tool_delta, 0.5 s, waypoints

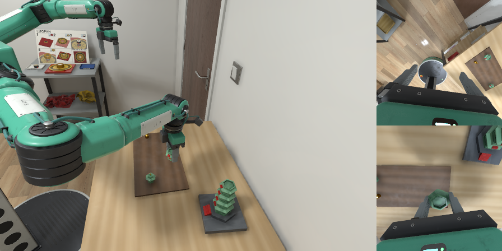R -22 543 588, -1 100 1, 41 1 -91, 47. L -386 338 1101, 0 100 0, 79 0 -61, 110. Base. Camera 706, 4 57 82, 100 -7 0

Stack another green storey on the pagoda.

R571615449500500563490 L500500500500500500500 B500500500
